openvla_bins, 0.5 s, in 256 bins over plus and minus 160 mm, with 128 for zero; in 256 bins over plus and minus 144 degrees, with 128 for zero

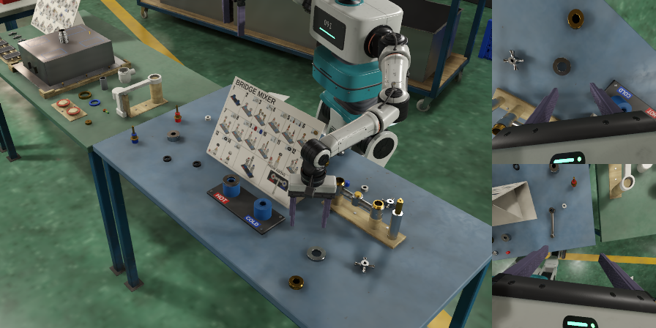R -48 -533 2065, 1 80 61, -42 -55 72, 128. L 182 169 1564, 0 76 65, -100 -5 6, 80. Base. Camera 1168, 0 -79 -61

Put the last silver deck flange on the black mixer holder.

128 128 128 128 128 128 255 146 167 108 120 136 136 159 128 128 128
